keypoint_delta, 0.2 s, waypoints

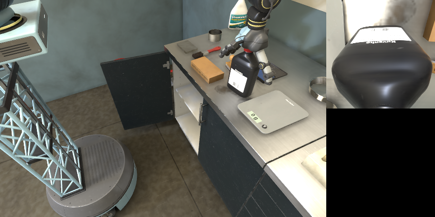R 303 502 686, 1 100 1, -43 0 90, 152, tips 0 -119 156, 30 119 160, 0 118 161, -30 119 160. Camera 1505, -6 72 69, 100 8 0

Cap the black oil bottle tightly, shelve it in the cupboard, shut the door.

R499506503431500482567501515t500500500i500500500m500500500r500500500
